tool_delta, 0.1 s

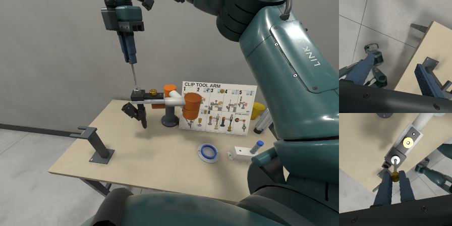R -124 104 386, 0 100 0, 79 0 -61, 14. L -473 270 70, 0 100 1, -5 -1 100, 78. Base. Head -22 41. Camera 566, 0 65 76, 100 0 0

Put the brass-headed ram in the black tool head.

R500500504500500500486 B500500500
